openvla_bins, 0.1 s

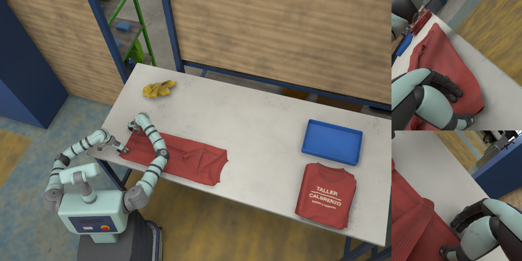R -410 1 2398, 11 50 86, -93 -25 26, 32, tips 12 17 104, 18 61 105, 3 63 105. L -476 142 2320, 10 50 86, -96 -18 22, 30, tips 13 -18 104, 18 -60 105, 3 -61 105. Base. Camera 2877, -9 -50 -86

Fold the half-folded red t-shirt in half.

129 128 128 128 128 128 84 128 131 128 128 126 128 128 127 128 129 128 128 128 128 128 83 129 124 128 128 130 128 128 129 128 128 128 128
